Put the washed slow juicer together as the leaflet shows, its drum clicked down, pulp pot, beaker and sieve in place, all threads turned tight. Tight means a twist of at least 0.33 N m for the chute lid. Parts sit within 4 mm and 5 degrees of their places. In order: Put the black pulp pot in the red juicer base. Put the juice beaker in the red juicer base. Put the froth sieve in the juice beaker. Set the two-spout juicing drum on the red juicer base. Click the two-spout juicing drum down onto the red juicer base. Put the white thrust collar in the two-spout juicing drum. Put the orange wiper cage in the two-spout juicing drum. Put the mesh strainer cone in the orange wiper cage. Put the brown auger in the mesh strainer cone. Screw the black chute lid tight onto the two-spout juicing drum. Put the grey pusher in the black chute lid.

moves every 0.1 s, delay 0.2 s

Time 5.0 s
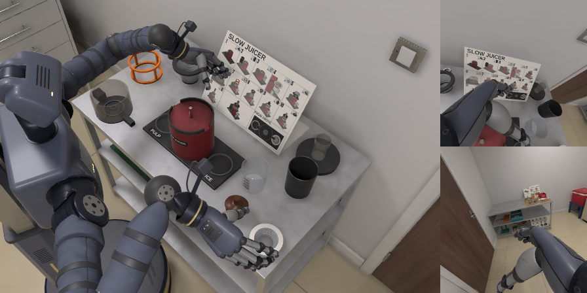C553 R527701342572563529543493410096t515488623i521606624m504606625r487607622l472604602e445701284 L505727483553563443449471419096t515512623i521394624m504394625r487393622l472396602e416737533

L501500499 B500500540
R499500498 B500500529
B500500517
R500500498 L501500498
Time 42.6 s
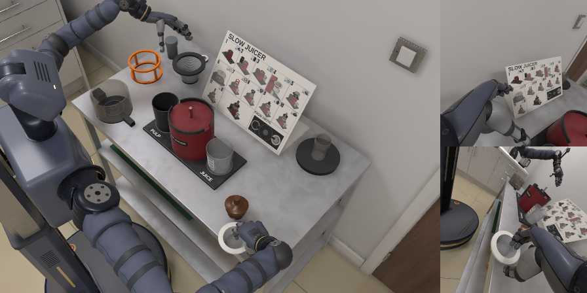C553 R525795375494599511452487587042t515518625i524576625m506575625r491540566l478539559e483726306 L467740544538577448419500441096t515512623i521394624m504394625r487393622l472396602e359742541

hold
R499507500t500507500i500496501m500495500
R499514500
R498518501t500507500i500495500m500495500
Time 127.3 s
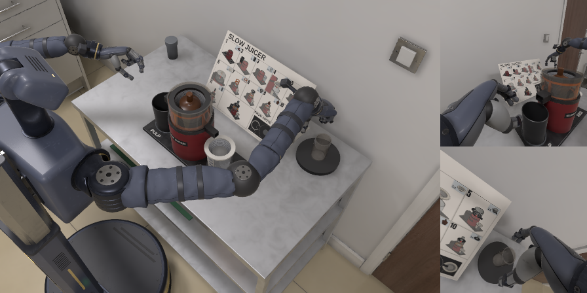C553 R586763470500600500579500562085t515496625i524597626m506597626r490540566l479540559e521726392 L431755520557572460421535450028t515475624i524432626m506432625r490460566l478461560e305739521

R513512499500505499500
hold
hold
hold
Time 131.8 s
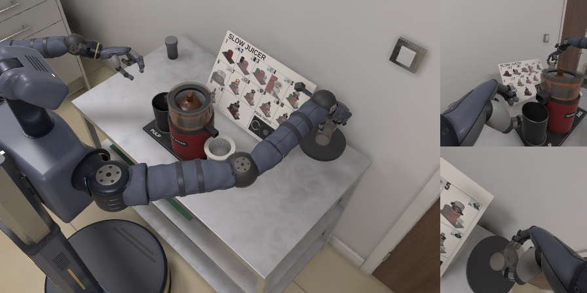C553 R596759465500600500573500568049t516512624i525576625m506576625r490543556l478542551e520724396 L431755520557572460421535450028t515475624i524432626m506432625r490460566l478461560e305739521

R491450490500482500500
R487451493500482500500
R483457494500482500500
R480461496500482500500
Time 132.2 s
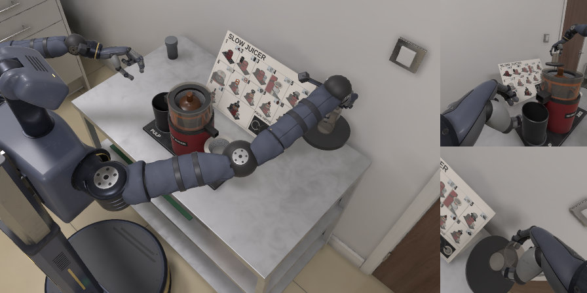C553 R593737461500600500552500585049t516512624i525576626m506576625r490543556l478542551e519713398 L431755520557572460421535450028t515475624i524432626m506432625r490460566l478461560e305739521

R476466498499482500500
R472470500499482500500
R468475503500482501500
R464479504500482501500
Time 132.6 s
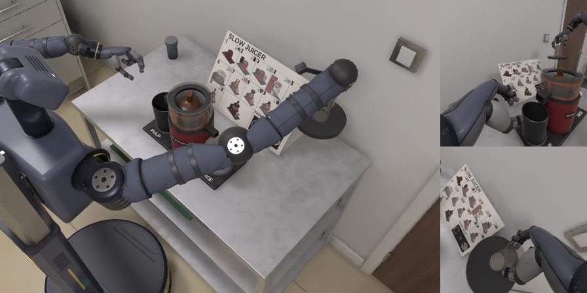C553 R584721459501600500527500596049t516512624i525576626m506576625r490543556l478542551e517704401 L431755520557572460421535450028t515475624i524432626m506432625r490460566l478461560e305739521

R459484506500482500500e505505484
R455490508500482500500e505509482
R452494511500482501500e504510488
R450498513500482501500e503511491
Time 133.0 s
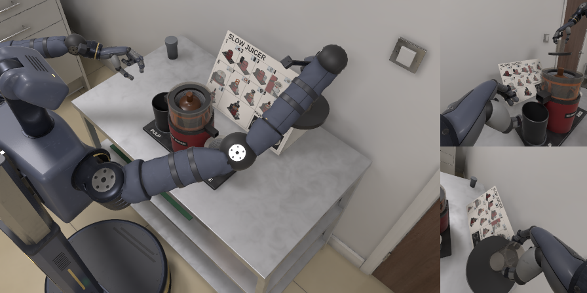C553 R567712461501600500500500600049t516512624i525576626m506576625r490543556l478542551e517703396 L431755520557572460421535450028t515475624i524432626m506432625r490460566l478461560e305739521

R448500514500482501500
R448500514500482501500
R448500513500483501500
R448500514500483501500
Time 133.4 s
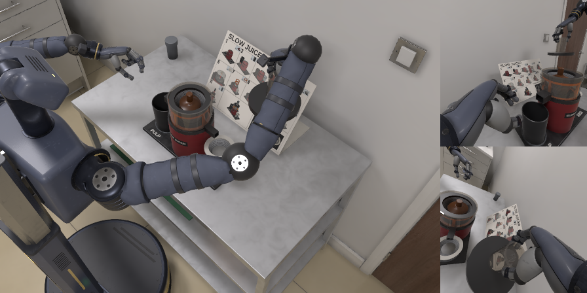C553 R546711467501600500473500596049t516512624i525576626m506576625r490543556l478542551e519708392 L431755520557572460421535450028t515475624i524432626m506432625r490460566l478461560e305739521

R448500514499483501500
R448500514499483501500e499502512
R447501514500482501500e498502512
R448500514500482501500e497501516
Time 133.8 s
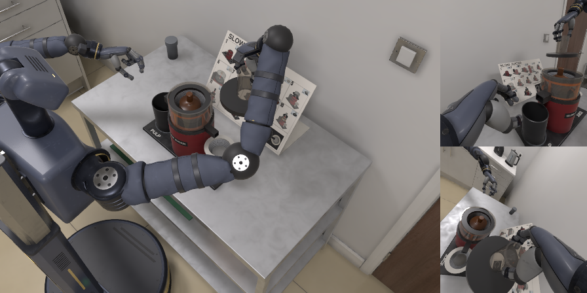C553 R523711472501600500449501586049t516512624i525576626m506576625r490543556l478542551e519711394 L431755520557572460421535450028t515475624i524432626m506432625r490460566l478461560e305739521

R448500514500483501500e496501521
R448499514500483501500e495500523
R451500513500483501500e494500524
R455500512500484501500e493499524
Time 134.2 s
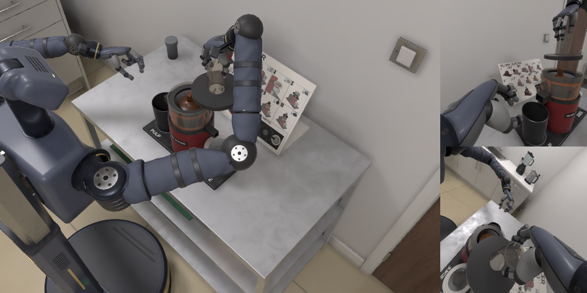C553 R501711478501600500428500569049t516512624i525576626m506576625r490543556l478542551e518711401 L431755520557572460421535450028t515475624i524432626m506432625r490460566l478461560e305739521

R465504509500488501500
R479510505500493500500
R491511502500497500500
R497506500
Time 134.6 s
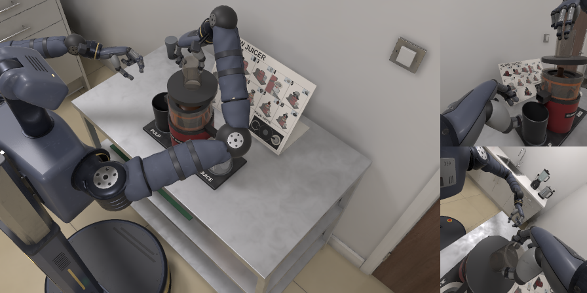C553 R483713483500600500415500553049t516512624i525576626m506576625r490543556l478542551e515711411 L431755520557572460421535450028t515475624i524432626m506432625r490460566l478461560e305739521

hold
hold
hold
R499507499501500500500
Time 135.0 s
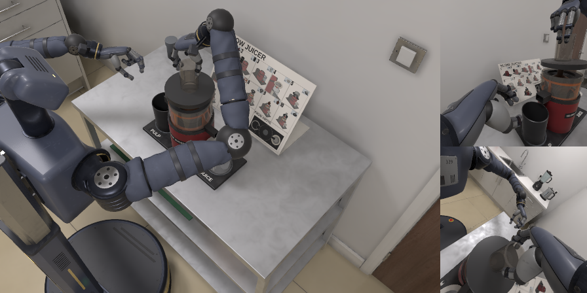C553 R482715483500600500414500551049t516512624i525576626m506576625r490543556l478542551e515713412 L431755520557572460421535450028t515475624i524432626m506432625r490460566l478461560e305739521

R499516498
R499518498501500500500
R499515499t506555477i495469490
R499512500
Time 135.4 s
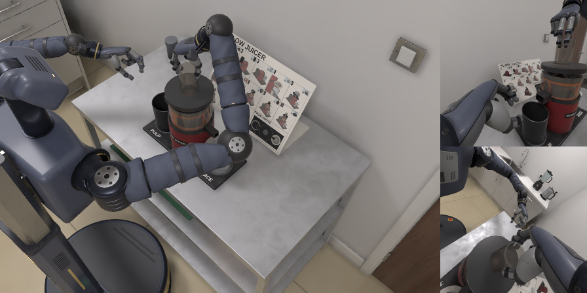C553 R481720483500600501414500551049t516512624i525576626m506576625r490543556l478542551e516716410 L431755520557572460421535450028t515475624i524432626m506432625r490460566l478461560e305739521

R500511500
R500510500
R500508500
R500506500
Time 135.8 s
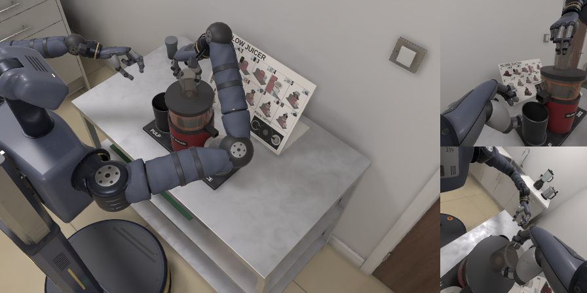C553 R481725483500600501414499551049t517512625i523576626m506576625r490543556l478542551e517720408 L431755520557572460421535450028t515475624i524432626m506432625r490460566l478461560e305739521

hold
hold
hold
R500506501499508500500
R500506501499517500500t503556477i497469490m500472489
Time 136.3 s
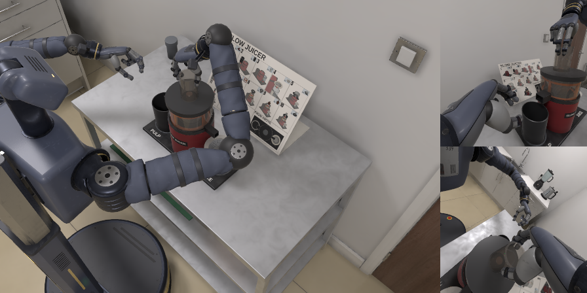C553 R481726482500600502414499551049t517512624i523576626m506576625r490543556l478542551e517720408 L431755520557572460421535450028t515475624i524432626m506432625r490460566l478461560e305739521

R500506501500526500500e505496480
R500506501500534500500
R500506502499543501500
R500505503499549501500
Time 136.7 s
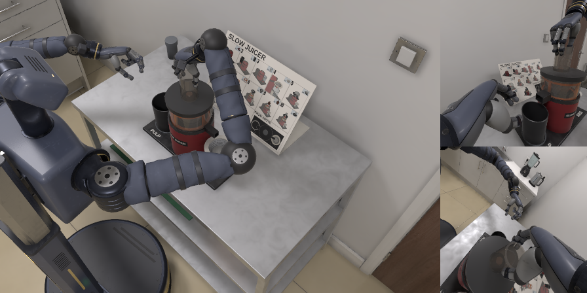C553 R481726483501600502433500574049t515512624i523576625m506576625r490543556l478542551e518719403 L431755520557572460421535450028t515475624i524432626m506432625r490460566l478461560e305739521

R501505503500551500500
R501505502500551500500
R501505502500548500500
R500505502500544500500e493479516
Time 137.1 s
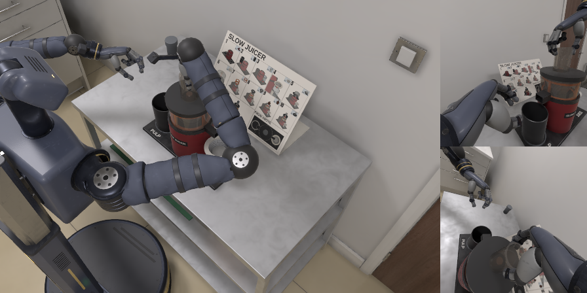C553 R481726483501600501498499600049t513512624i523575625m506576625r490543556l478542551e519714397 L431755520557572460421535450028t515475624i524432626m506432625r490460566l478461560e305739521

R501504502500537500500t510556478i497471491
R501504502499531500500
R502504501499526500500t516556478
R501504501499522500500e492485513
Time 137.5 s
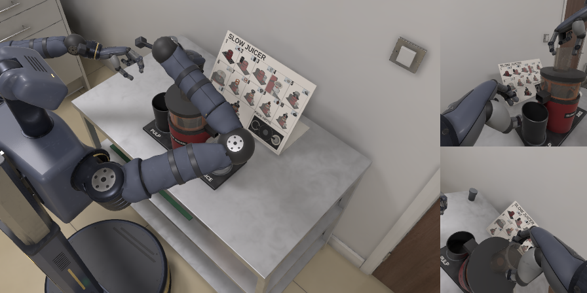C553 R481726483501600501554499584049t507512624i524574625m508576625r490543556l478542551e517705402 L431755520557572460421535450028t515475624i524432626m506432625r490460566l478461560e305739521

R501504501499517500500t518557478e492481507
R501503501499514500500e493481503
Rt522557477
R502503500499505501500
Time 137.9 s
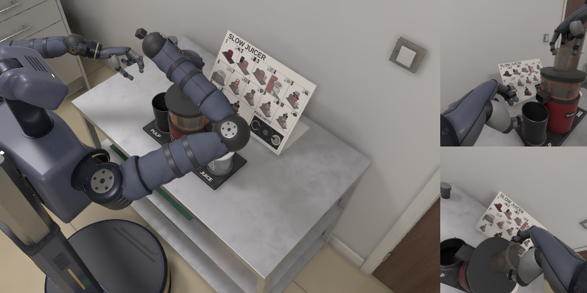C553 R481726484502600500575499566048t504512623i525573625m509577625r490543556l478542551e513699407 L431755520557572460421535450028t515475624i524432626m506432625r490460566l478461560e305739521

Rt526557476m496470488
hold
R501504500499503500500t522547486i496479494m497477492
R501503500t508516499i498493498m500492498e499496500
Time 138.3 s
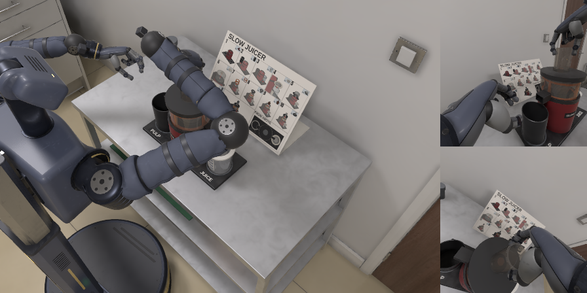C553 R481726484501600500577499564048t503512623i525573625m508577625r490543556l478542551e513697407 L431755520557572460421535450028t515475624i524432626m506432625r490460566l478461560e305739521

Rt499499500i500501500m502500500e498493499
Rt500498500i500502500m501501500
R501502500t501497499i500503500m501503500
Rt501497499i500504500m500504500
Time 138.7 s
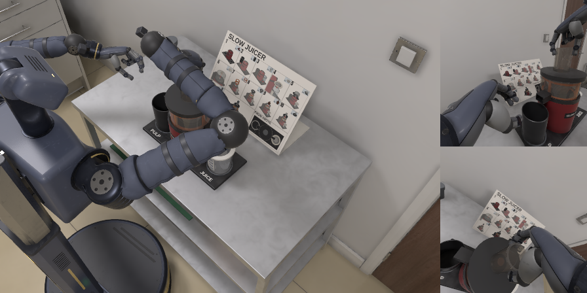C553 R481727484501600500578499563051t502510623i525574625m509578625r490543556l478542551e512695407 L431755520557572460421535450028t515475624i524432626m506432625r490460566l478461560e305739521

Rt507492500i499511500m499511500r500498504l500499501
Rt510492501i499512500m498511500l501498505
Rt510497502m498506500r500498507l500499504
R500500500t506502502r500500504l500499503
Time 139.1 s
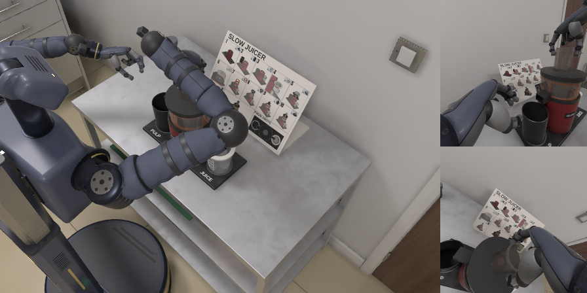C553 R482727484501600499579499562065t506504622i525582625m509586625r490542557l478541552e512695407 L431755520557572460421535450028t515475624i524432626m506432625r490460566l478461560e305739521

Rt503504501m499499500r500500502l500500502
Rm499499500r500500502
R500501499t501502500l500500502 L499500500
Rr500500502 L500500500
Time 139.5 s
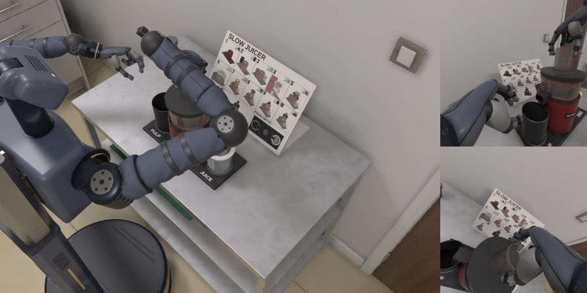C553 R482727484501600499579499562070t514504624i524588625m507589625r490541562l478540556e512695407 L431755520557572460421535450028t515475624i524432626m506432625r490460566l478461560e305739521

R501500499t501500500r500500502l500500502
hold
hold
R499490500r500499501e496489497 L501502509498497501500t500508500i500492500m500491501
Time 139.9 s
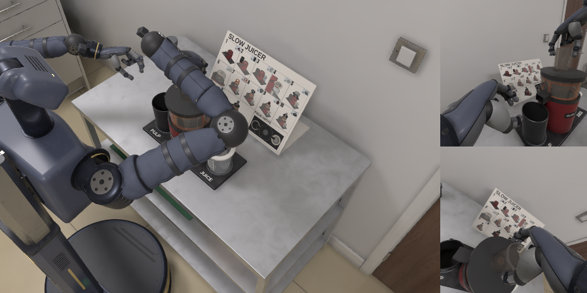C553 R482727484501600499579499562068t515505624i524589625m506589625r490541565l478540558e512695407 L431755520557572460421535450028t515475624i524432626m506432625r490460566l478461560e305739521

R500478499l501499501e493480493 L503505519497494501500t500517500i500483500m500483501
R504468495502499502500e496482486 L504508530497491501500t500524500i500476500m500476500
R510466488504498504500 L505510538496488502500t500522500i500478500m500478500
R523475475507497507500 L507511543495486503500m500486499
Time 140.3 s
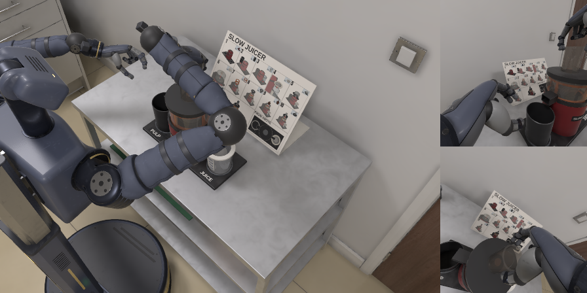C553 R482721483501600499579500562068t515505624i524589625m506589625r490540566l479539559e510691406 L432756526558571461423532445050t515485625i524420626m506420626r490460566l478461560e306740521

R534488464510495510500 L509512545495485503500
R539495459512494512500 L509512546496484502500t500502500
R539496458512494513500 L508512546496484502500
R537495459512495512500 L507512547495484502500
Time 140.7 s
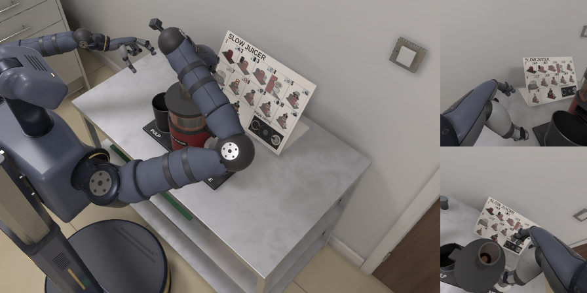C553 R492712472489599511575501566069t515505624i524589625m506589625r490540566l479539560e515694389 L435762545563571468436525428086t515503624i524403626m506403625r490460566l478461560e311742523

R536495460512495512500 L507512548495484503500
R537496460512494512500 L507513548495484503500
R538497460512494512500 L508512548495484502500
R536498463511495511500 L508512547496484502500
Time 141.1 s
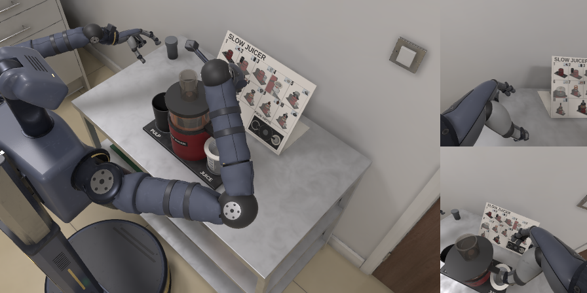C553 R508710455469591527569502573069t515505624i524589625m506589625r490540566l479539560e516710361 L438767566567571478454516413087t515504625i524403626m506402625r490460566l478461560e319746526

R531498467510496510500 L507512547496484503500e530503508
R523497475507497508500 L507513548495484503500e533500508
R516498483505497505500 L508512547495485503500
R509500492503498503500 L508511543496486502500
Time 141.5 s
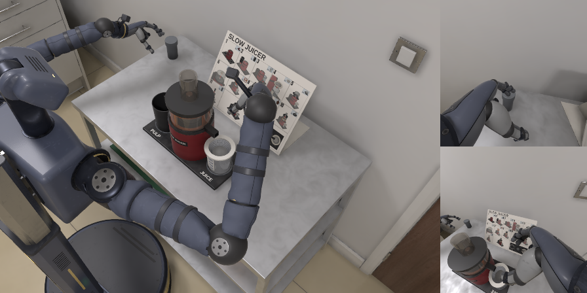C553 R522708440453580538563500577069t515505624i524589625m506589625r490540566l479539560e510719343 L442772587568572488474508404087t515504625i524403626m506402625r490460566l478461560e331749529

L507510538497487502500
L505508530497489502500
L503505521498492501500
L501502511
